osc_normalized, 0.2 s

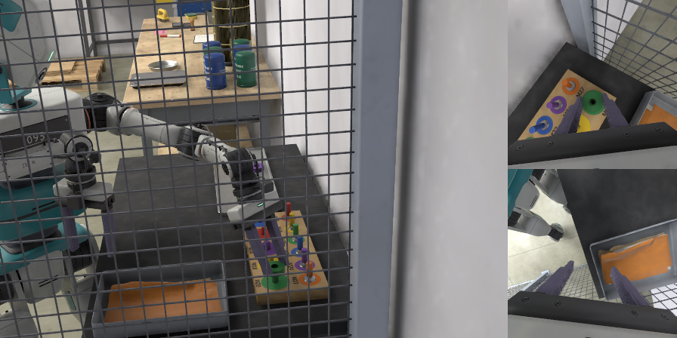R 420 -25 988, 0 0 -100, 88 47 0, 90. L 717 280 927, 41 3 -91, 6 -100 0, 47. Base. Camera 1691 -634 1756, -69 61 -40, 68 73 -5

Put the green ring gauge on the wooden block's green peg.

[0.000, 0.000, 0.000, 0.000, 0.000, 0.000, -0.40, 0.002, 0.000, -0.019, 0.000, 0.000, 0.000, 0.42, 0.000, 0.000, 0.000]
